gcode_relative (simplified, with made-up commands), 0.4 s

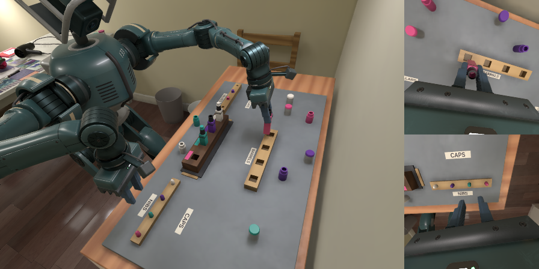R 419 -321 142, -1 0 -100, 17 -99 0, 28. L 639 90 118, 25 2 -97, 7 -100 0, 20. Base. Camera 752 -512 604, -39 63 -67, 89 43 -11

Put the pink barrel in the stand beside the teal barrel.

T2 G91 G1 X-60.2 Y-63.2 Z16.3 A0.1 B-0.2 C-1.3 S9.2
